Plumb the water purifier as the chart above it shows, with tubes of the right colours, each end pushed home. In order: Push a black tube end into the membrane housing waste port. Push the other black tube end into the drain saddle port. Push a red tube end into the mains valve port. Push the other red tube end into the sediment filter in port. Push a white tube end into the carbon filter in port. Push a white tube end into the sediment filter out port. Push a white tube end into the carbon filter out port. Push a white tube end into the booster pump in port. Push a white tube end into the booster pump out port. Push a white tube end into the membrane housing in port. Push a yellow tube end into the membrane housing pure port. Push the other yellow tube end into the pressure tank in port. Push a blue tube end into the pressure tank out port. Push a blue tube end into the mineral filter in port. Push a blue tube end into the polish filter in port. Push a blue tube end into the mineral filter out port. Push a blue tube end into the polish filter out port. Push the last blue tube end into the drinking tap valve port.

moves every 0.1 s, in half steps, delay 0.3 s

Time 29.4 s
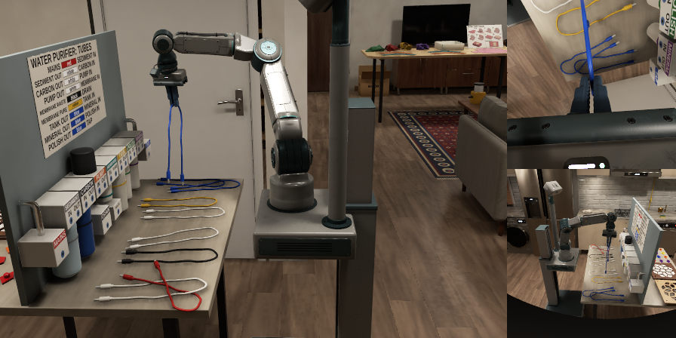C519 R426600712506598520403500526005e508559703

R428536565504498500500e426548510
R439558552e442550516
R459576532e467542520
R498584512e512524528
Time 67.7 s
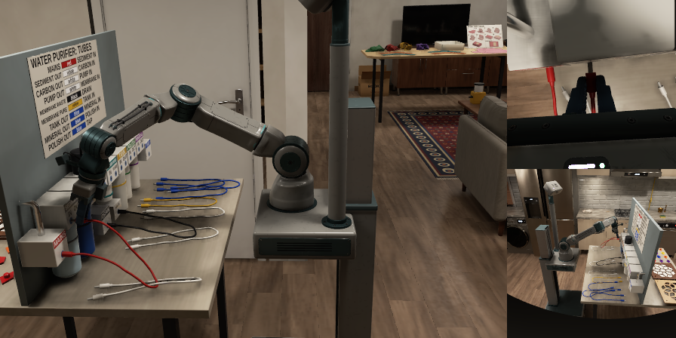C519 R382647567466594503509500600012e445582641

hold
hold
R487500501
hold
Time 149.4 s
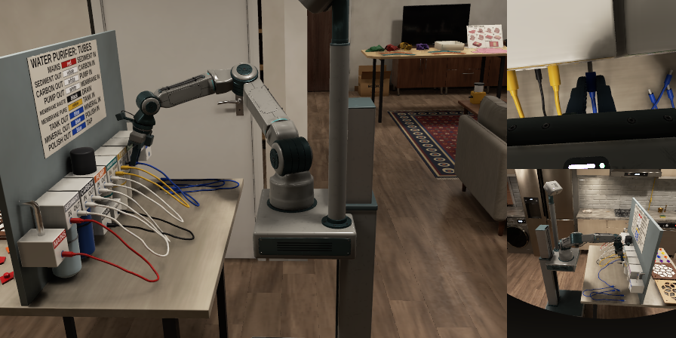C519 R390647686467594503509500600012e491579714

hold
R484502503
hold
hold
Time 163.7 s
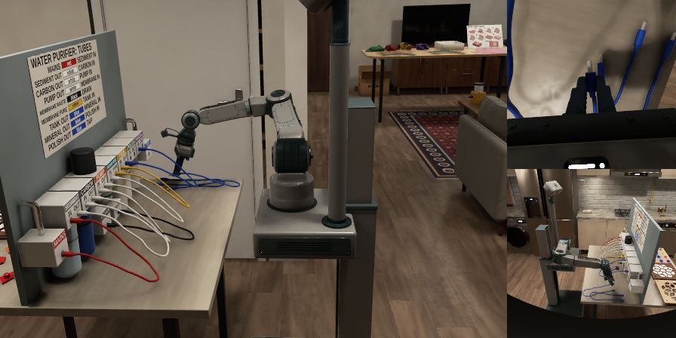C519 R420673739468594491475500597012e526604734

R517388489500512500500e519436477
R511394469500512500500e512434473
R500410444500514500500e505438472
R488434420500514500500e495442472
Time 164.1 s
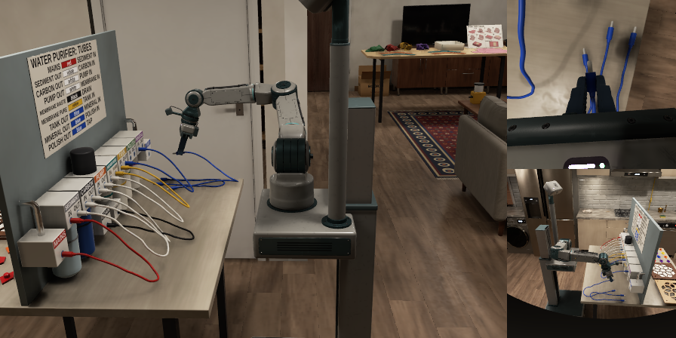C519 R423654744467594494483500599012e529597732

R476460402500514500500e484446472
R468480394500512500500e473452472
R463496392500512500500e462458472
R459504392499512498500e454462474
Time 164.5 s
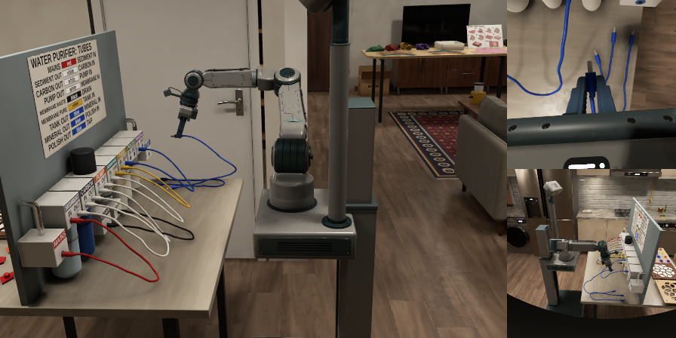C519 R423635732466594498493500600012e530581724

R454516400500510500500e442468475
R446532412500510500500e432480479
R439548439500508500500e425500488
R436558473500506500500
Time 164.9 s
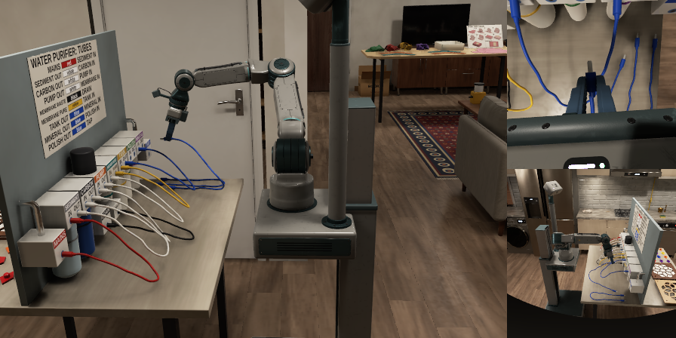C519 R416634710467594501502500600012e521573719

R440550497498504501500
R446530505
R460512504
hold
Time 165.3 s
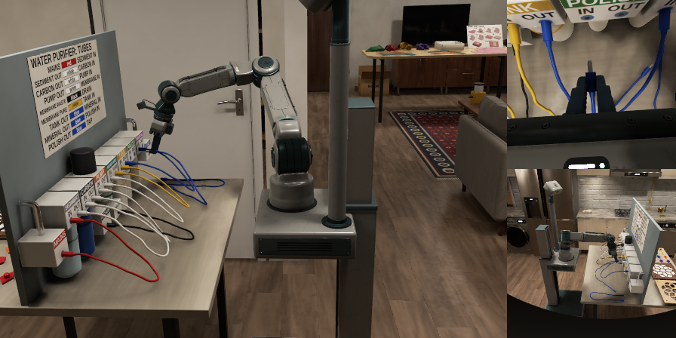C519 R404644700467594503507500600012e507575718

hold
hold
R500500500
hold
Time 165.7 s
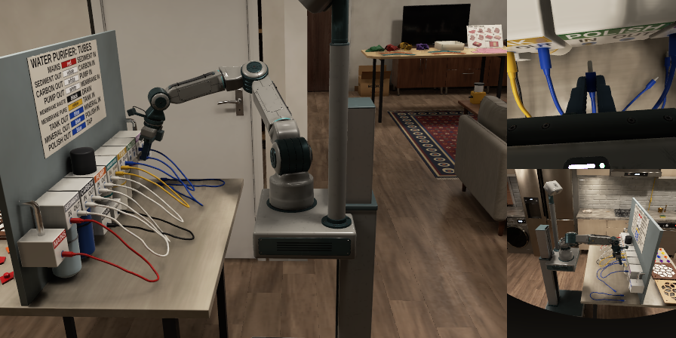C519 R397647701467594502508500600012e502577717

hold
R490498502
R481498501501502497500
R477498501
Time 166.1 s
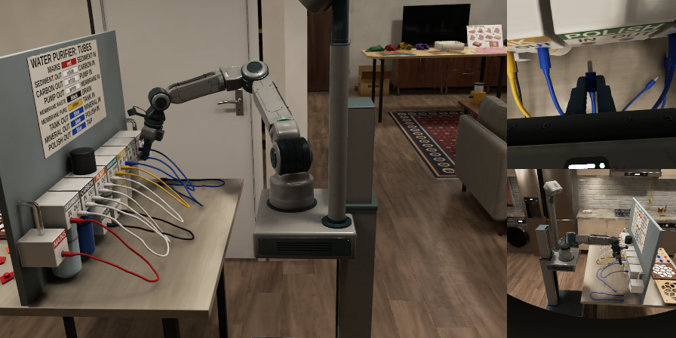C519 R397647701467594502508500600012e502577717

R481498501e480512500
R484500503e486514502
R484500503
R480500500
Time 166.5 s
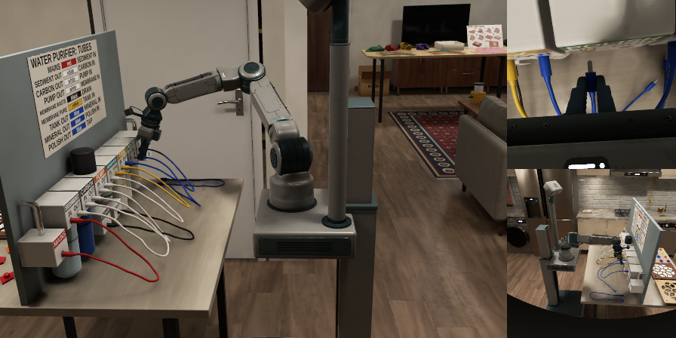C519 R394647701468595503509500600012e498578716

R478500500
R475498502
R475498502
R479498502
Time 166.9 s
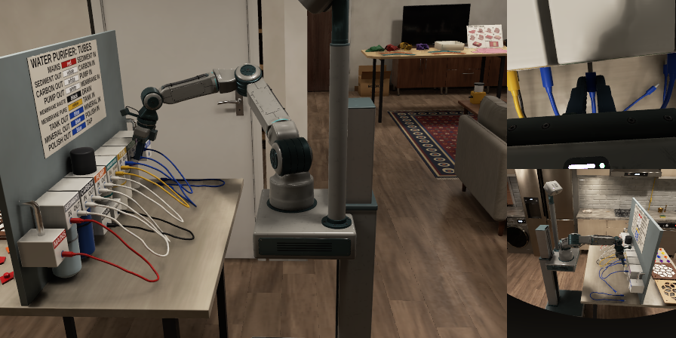C519 R391647701468595503509500600012e494580716

hold
hold
R496498502
R503498501
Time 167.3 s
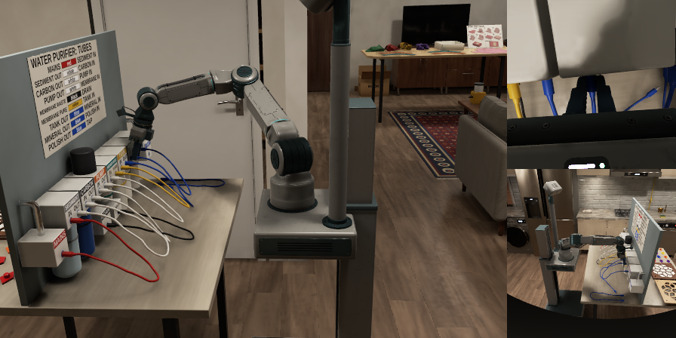C519 R388647702469595503509500600012e492581715

R504498500
hold
hold
R504498498500500500514
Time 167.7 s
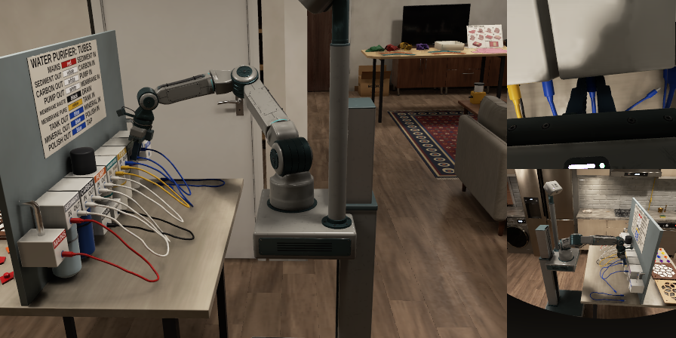C519 R388647702468595503509500600012e493580716

R504498498500500500512
hold
hold
R501496502
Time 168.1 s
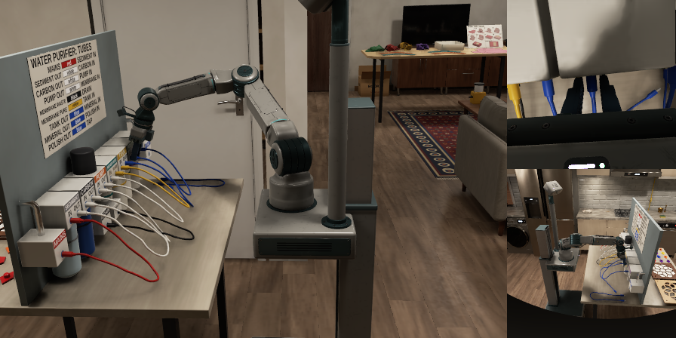C519 R388647701468595503509500600025e493580715

R510476502
R520456511500502500500e523482499
R537450536500510500500e541478504
R549460566500518500500e553480508
R555476590500526500500e559482510
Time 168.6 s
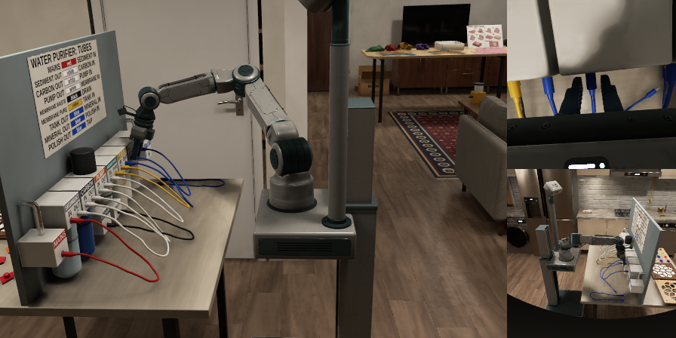C519 R390644702468595503509499600024e496578715

R555488599500532500500e556488509
R553496599500536500500e549490508
R551502596500538500500e543492504
R550506592501538502500e536492502
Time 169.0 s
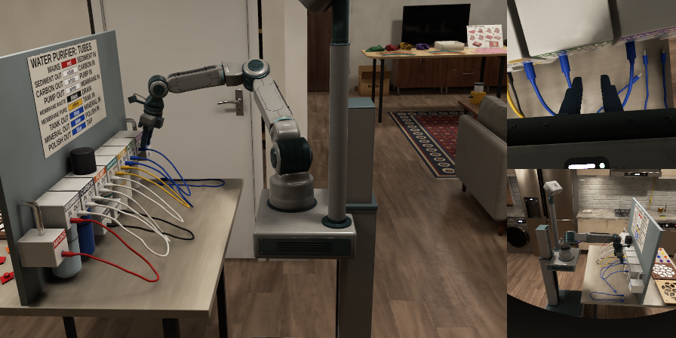C519 R399637716468594508523499597024e507574717

R545516585501538502500e528498504
R537540573500538500500e516504506
R529566557500538500500e501510508
R517588534502538499500e488514507
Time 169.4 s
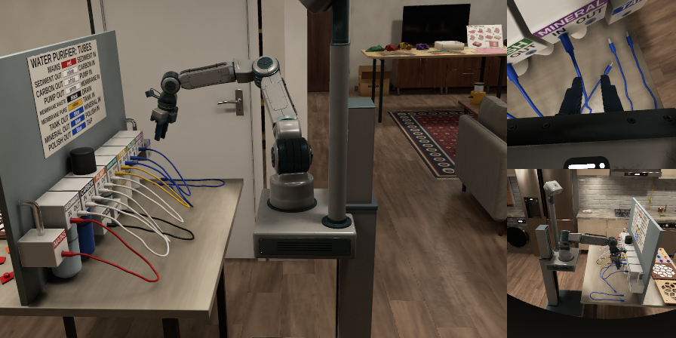C519 R409637735471594516547500588024e515573718

R508598514503538501500e476516506
R507606497503536501500e469516504
R511608489501534502500e467518505
R501600478501528502500e460522504
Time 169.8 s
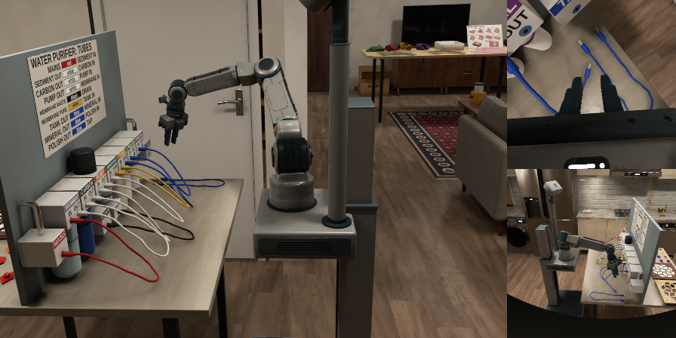C519 R414649745475594522566500575024e514575719

R488586471500524500500e451526501
R485566465500516500500e456520499
R490548467500510500500e469514498
R498524479
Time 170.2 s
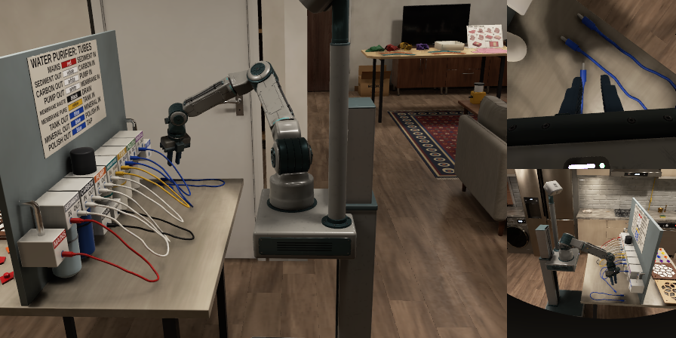C519 R416672742481594529583500556024e505580720

hold
R500500500
hold
hold
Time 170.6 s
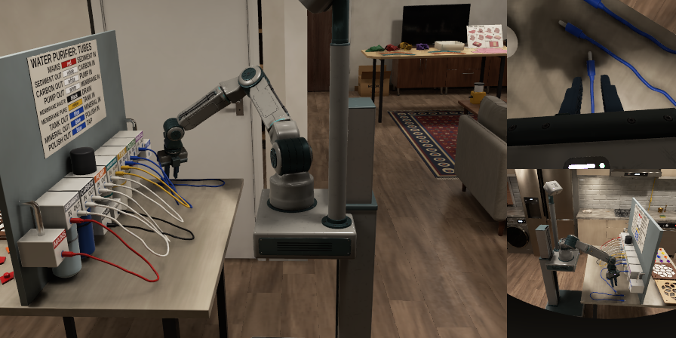C519 R414681737483594530586500550024e501582720

hold
R496520506
R492540512500502500500
R491552515
R491546515e486534513
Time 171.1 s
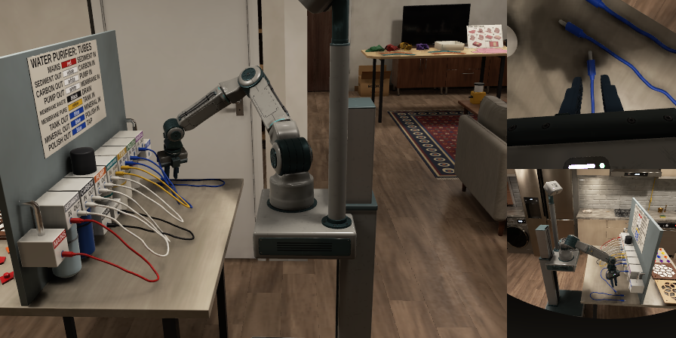C519 R414681737483594530586500551024e501582720

R494536511
R496526510
R498514505
R498504501
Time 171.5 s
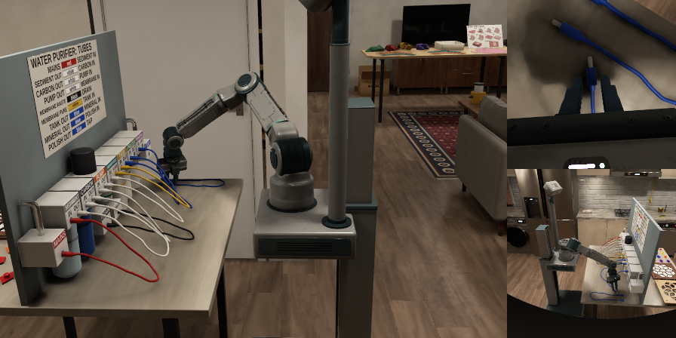C519 R412691740483594529587500550024e497590723

hold
hold
hold
hold
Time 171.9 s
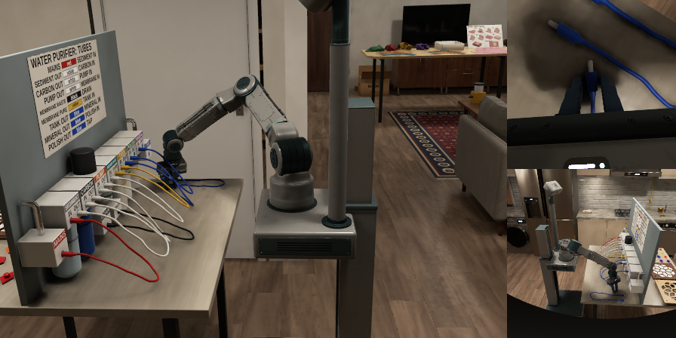C519 R412693741483594530587500550024e496591723

hold
hold
R500500500500500500476
hold
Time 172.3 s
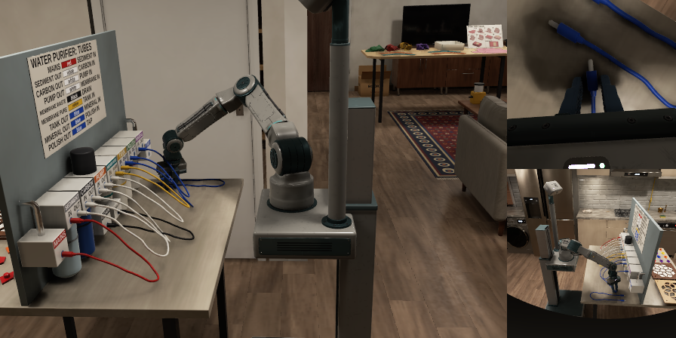C519 R412693741483594530587500550024e496591723

hold
hold
R504488498
R513464495500496500500
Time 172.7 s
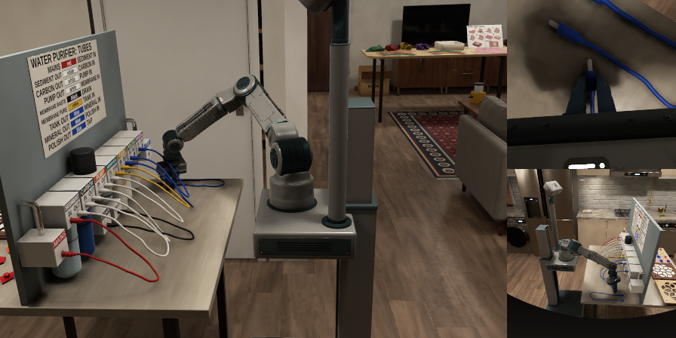C519 R412693741483594530587500550012e496591723

R516440497500488500500e534462494
R512428503500476500500e545466498
R506430515500466500500e549476503
R505436517500462500500e548484506
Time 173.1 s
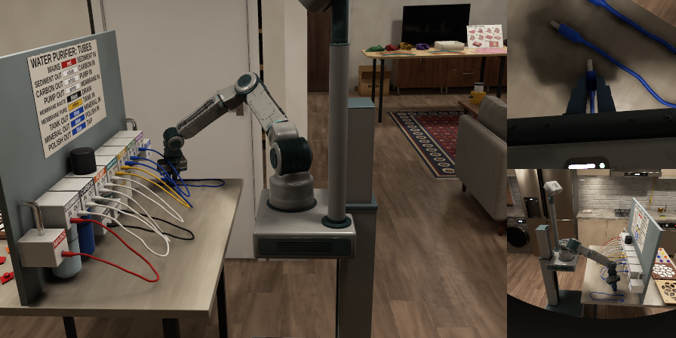C519 R413688740482594529586500551012e498588722

R503442518500462500500e544492507
R495446515500462500500e536500509
R489448511500460500500e528506510
R490450507500460500500e524508510
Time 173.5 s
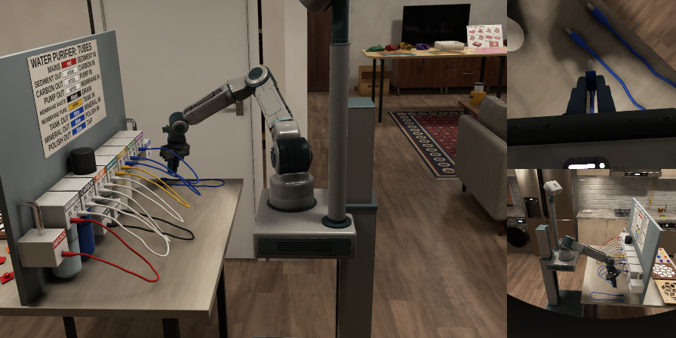C519 R414675742476594525572500570012e507583722

R491450504500460500500e521510509
R490450502500460500500e516512508
R486448502500460500500e510514509
R482446499500462500500e503512507
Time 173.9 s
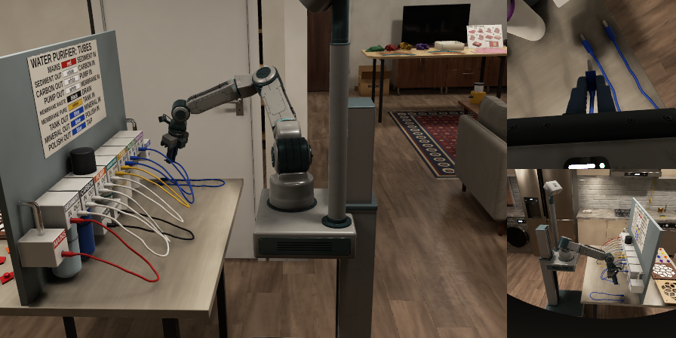C519 R412663745469594516547500588012e514584725

R475446493500462500500e491512504
R463448483500464500500e475514502
R455460476500470500500e464510498
R454480469e461504495
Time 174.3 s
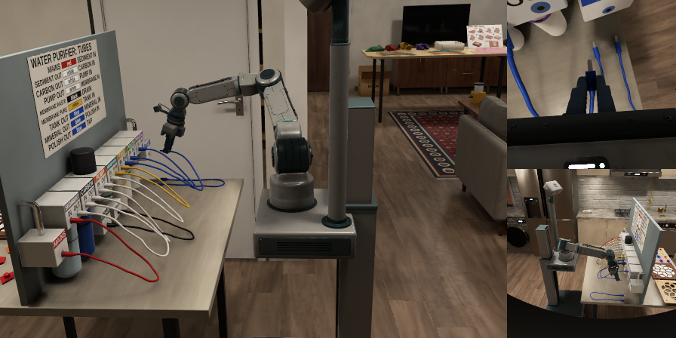C519 R409652744466594508522500598012e515586726

R466496475
R483502485
hold
hold
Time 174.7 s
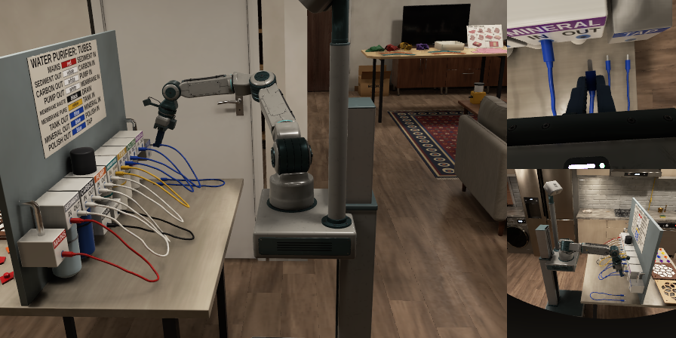C519 R400647739465594503508500600012e508587725

hold
hold
hold
hold
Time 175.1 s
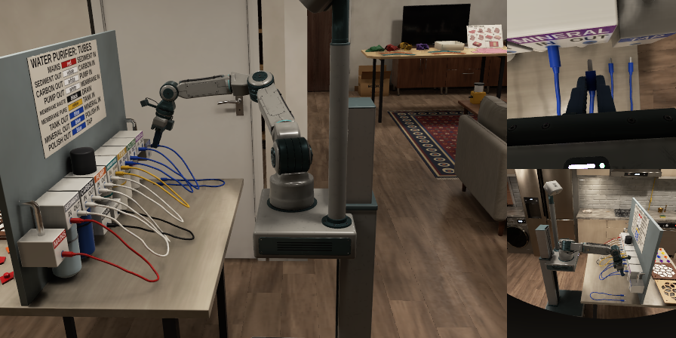C519 R400647739465594503509500600012e507587725

R498500501
R488500503501498502500
R479500507
R476500506
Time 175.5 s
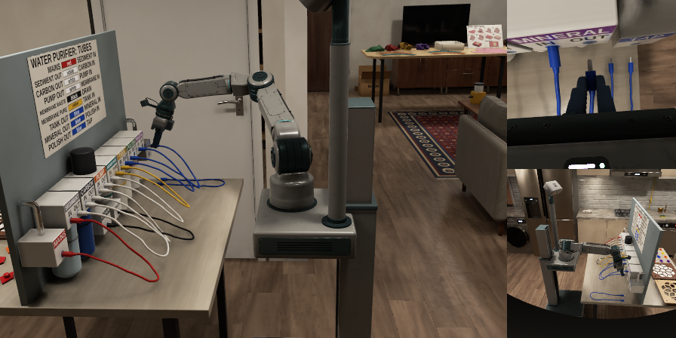C519 R400647739465594503509500600012e507587725

R479500502
R483498501
R483498501
R481500501
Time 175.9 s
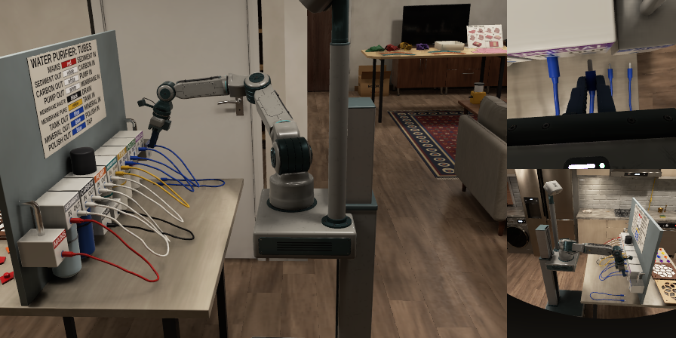C519 R396647740465593503508500600012e503589725

R478500500
R475500502
R475500502
R477502501
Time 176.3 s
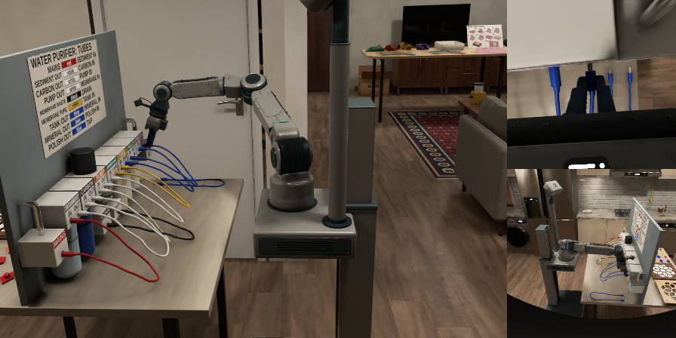C519 R392647740465594503508499600012e500590724

hold
R485502500
hold
hold
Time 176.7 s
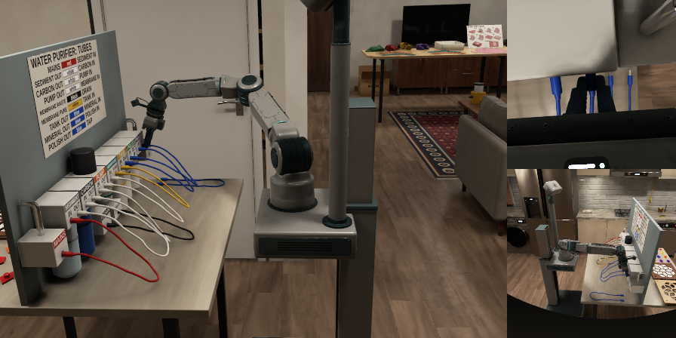C519 R391647740466594503508499600012e497590723

R495502498
R502502499
R504502498
hold
R503500497
hold
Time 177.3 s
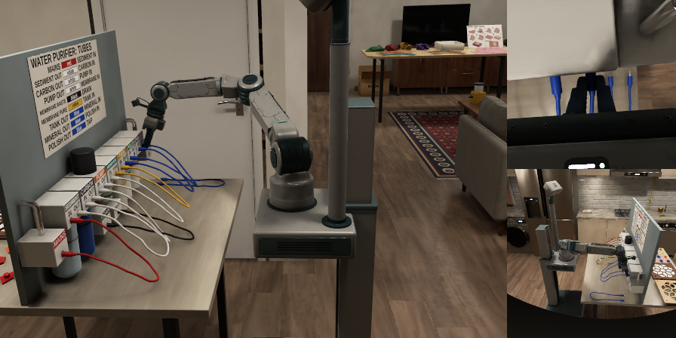C519 R391647740464593504508499600012e498590723

hold
R500500500500500500500
hold
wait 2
R502500499500500500514
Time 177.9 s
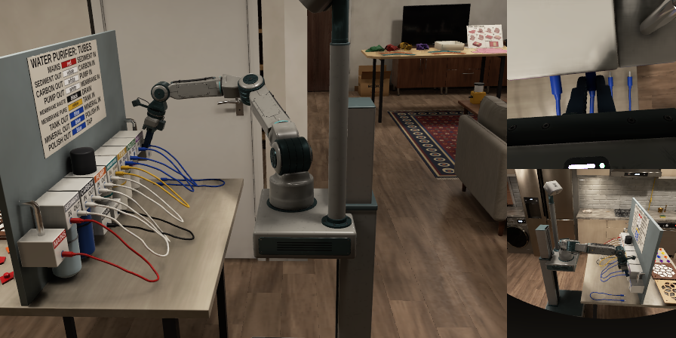C519 R391647740464593504508499600012e499589723

R502500499500500500512
hold
hold
R504490500
R514466503
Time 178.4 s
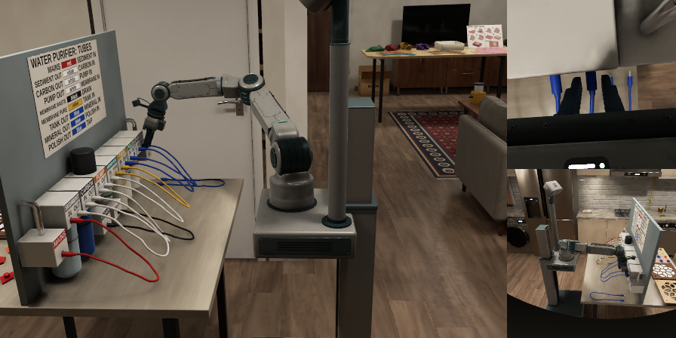C519 R391647740464593504508499600024e499589723

R529450516
R542452543500498500500
R549478570e534508514
R547518580e529528522
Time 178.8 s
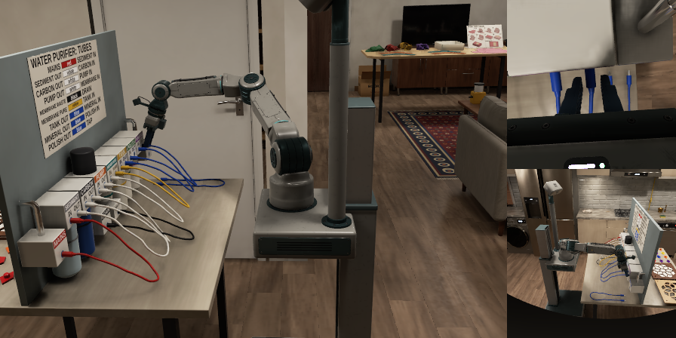C519 R393643741464593504508499600024e502586723

R535560568499500498500e519542525
R517592541e510548524
R508608518499500498500e505550522
R505614502e506548519
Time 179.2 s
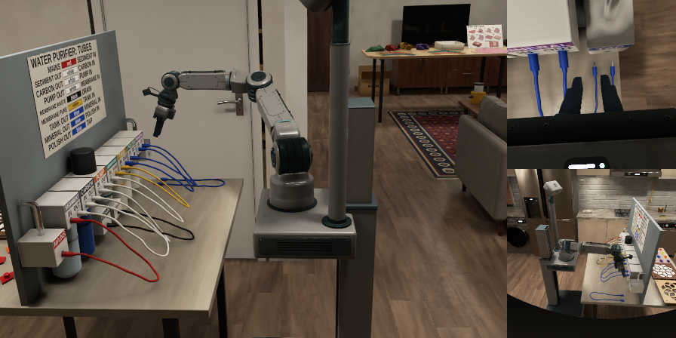C519 R402641754464593504507499600024e507591726

R503610492e504544516
R497600482e497540512
R494586474499500498500e492532508
R494568470e491522504
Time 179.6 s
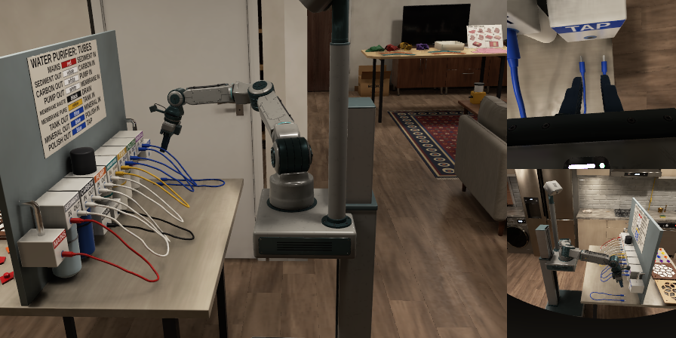C519 R404663758465594503507500600024e508600730

R495546474e496514502
R500522485
R500506496
hold
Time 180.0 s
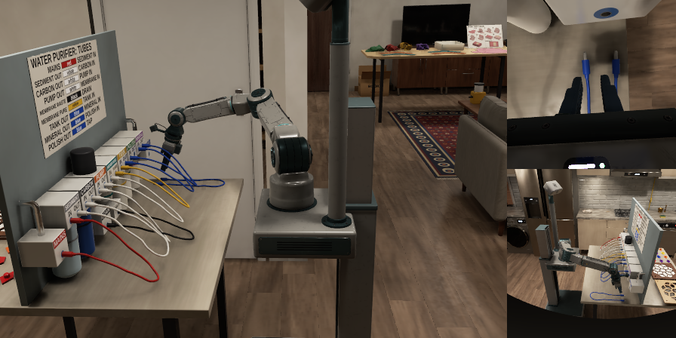C519 R403679752466594502507500600024e507605732

R501500502
hold
hold
hold
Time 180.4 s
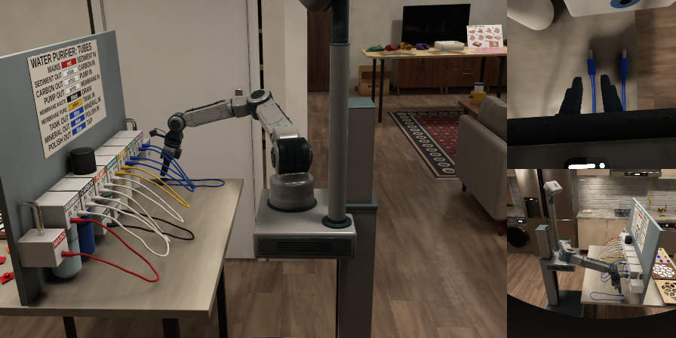C519 R403681751466594502507500600024e507606732

R491520499
R480538498
R475550497
R478544500
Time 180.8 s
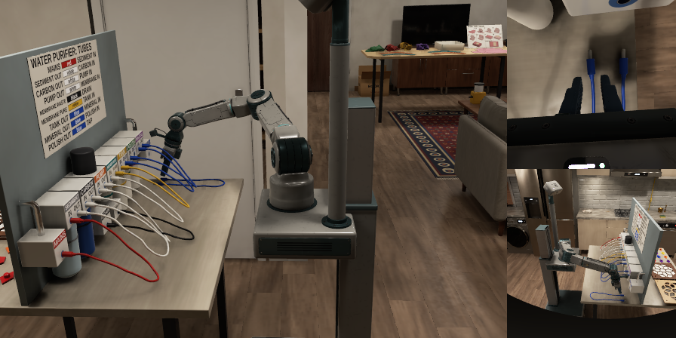C519 R403682752466594502507500600024e506606732

R487536501
R490526502
hold
R500504500
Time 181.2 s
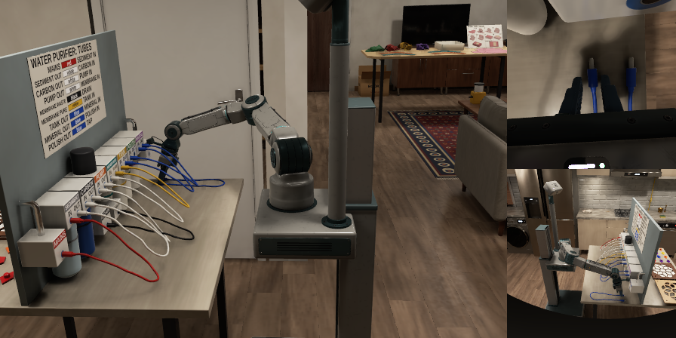C519 R399691751466594502507500600024e501612731

R500502500
hold
hold
hold
